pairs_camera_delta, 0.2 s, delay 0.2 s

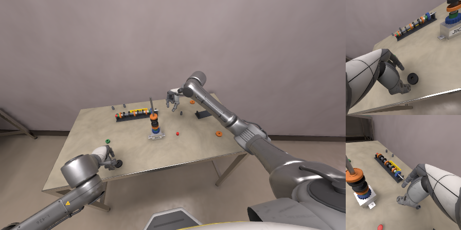R -13 -45 730, -22 82 53, -62 -54 58, 18, tips 15 27 134, 16 74 136, 7 47 80, -11 44 71. L -297 228 605, 8 67 74, 37 67 -64, 31, tips 13 -18 134, 16 -84 135, 7 -47 80, -11 -44 71. Base. Camera 1403, 0 -70 -72

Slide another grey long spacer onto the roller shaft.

R: position x=+44 y=+4 z=+66 rotation rx=+3.8 ry=+14.3 rz=+6.9 grip=-2 thumb thumb_x=+0 thumb_y=+0 thumb_z=+0 index index_x=+0 index_y=-1 index_z=+0 middle middle_x=-1 middle_y=+0 middle_z=+0 ring ring_x=+0 ring_y=+0 ring_z=+0 | L: position x=+0 y=+0 z=+0 grip=+1 thumb thumb_x=+0 thumb_y=+0 thumb_z=+0 index index_x=+0 index_y=+0 index_z=+0 middle middle_x=+0 middle_y=+0 middle_z=+0 ring ring_x=+0 ring_y=+0 ring_z=+0 | base forward=+0 left=+0 turn_left=+0.0
